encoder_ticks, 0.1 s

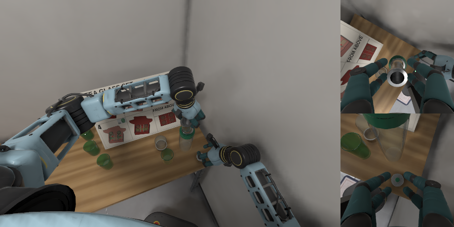R joints 3 18 -31 105 30 -69 63, 447 -59 77, 28 45 -85, 85 -52 0, 25, tips 18 -21 131, 19 21 131, -19 20 131, -19 -21 131. L joints 57 29 -64 108 52 -93 133, 495 35 245, 26 -11 -96, -42 -91 -1, 39, tips 19 28 131, 19 -27 131, -19 -29 131, -19 29 131. Torso joints 809. Base. Head 16 52. Camera 149 1 723, 58 18 -80, 28 -96 -2
2083,2250,1700,3244,2386,1265,2767,25,18,-21,131,19,21,131,-19,20,131,-19,-21,131,2697,2374,1315,3279,2642,990,3558,39,19,28,131,19,-27,131,-19,-29,131,-19,29,131,809,0,0,2048,2233,2640

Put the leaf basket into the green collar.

2083,2250,1700,3244,2386,1265,2767,26,18,-21,131,19,21,131,-19,21,131,-19,-21,131,2697,2368,1313,3268,2639,995,3554,39,19,28,131,19,-28,132,-19,-19,129,-19,19,129,809,0,0,2048,2234,2640
